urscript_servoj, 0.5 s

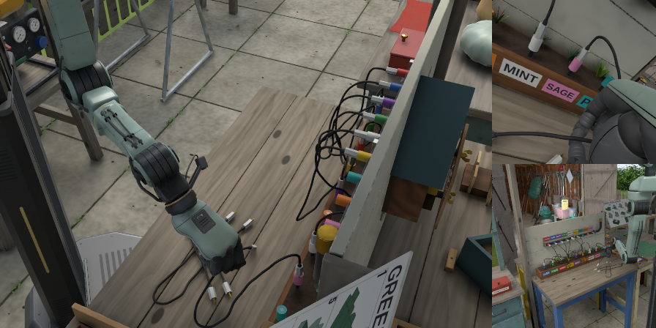R joints 72 8 89 12 -57 -14, 314 -521 77, 9 -5 -100, 50 -86 9, 0, tips 21 51 129, 26 62 130, 8 54 76, -14 52 67. Torso joints 822. Base. Camera 163 -1175 980, 21 70 -68, 96 -29 0
servoj([1.2529, 0.1354, 1.5616, 0.2136, -0.9933, -0.2452])
rq_move(255)
set_thumb([0.021, 0.051, 0.129])
set_index([0.026, 0.062, 0.130])
set_middle([0.008, 0.054, 0.076])
set_ring([-0.014, 0.052, 0.067])
set_torso([0.822])
set_base([0.000, 0.000, 0.0000])

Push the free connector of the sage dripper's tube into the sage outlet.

servoj([1.3375, 0.2459, 1.2713, 0.4593, -0.9829, -0.5351])
rq_move(254)
set_thumb([0.027, 0.079, 0.107])
set_index([0.031, 0.036, 0.109])
set_middle([0.008, 0.055, 0.076])
set_base([0.000, 0.000, -0.0001])
